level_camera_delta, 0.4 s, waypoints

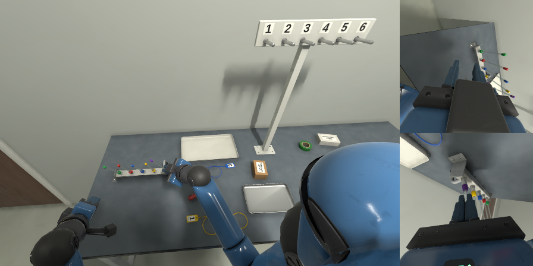R -139 644 436, -61 59 53, -36 39 -85, 6. L -353 585 254, -25 67 70, 40 -58 71, 34. Base. Head -29 44. Camera 743, 0 70 71, 100 0 0

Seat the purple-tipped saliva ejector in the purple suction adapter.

R490503507500500500501 L500500500 B500500500 E501500
